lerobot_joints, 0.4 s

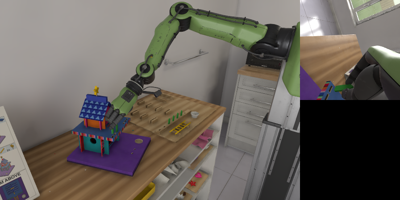R joints -43 112 94 -11 76, 533 -524 1048, 27 -44 -86, 91 40 8, 2, tips 15 34 124, 16 58 126, 7 44 71, -10 40 63. Torso joints 789. Base. Camera 1001 -17 1439, -74 -55 -39, -60 80 3
{"j1.pos": -42.6, "j2.pos": 112.2, "j3.pos": 94.3, "j4.pos": -11.1, "j5.pos": 76.0, "grip.pos": 2, "thumb_x.pos": 15.4, "thumb_y.pos": 34.0, "thumb_z.pos": 124.3, "index_x.pos": 16.3, "index_y.pos": 57.6, "index_z.pos": 125.9, "middle_x.pos": 6.7, "middle_y.pos": 44.0, "middle_z.pos": 70.9, "ring_x.pos": -9.6, "ring_y.pos": 40.2, "ring_z.pos": 62.8, "t1.pos": 789.0, "forward.pos": 0.0, "left.pos": 0.0, "turn_left.pos": 0.0}

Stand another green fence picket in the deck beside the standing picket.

{"j1.pos": -42.4, "j2.pos": 112.1, "j3.pos": 94.4, "j4.pos": -11.0, "j5.pos": 76.0, "grip.pos": 0, "thumb_x.pos": 15.1, "thumb_y.pos": 36.8, "thumb_z.pos": 123.9, "index_x.pos": 16.1, "index_y.pos": 53.5, "index_z.pos": 124.8, "middle_x.pos": 6.6, "middle_y.pos": 43.8, "middle_z.pos": 71.5, "ring_x.pos": -9.7, "ring_y.pos": 40.2, "ring_z.pos": 62.7, "t1.pos": 785.7, "forward.pos": -0.1, "left.pos": 0.0, "turn_left.pos": 0.0}
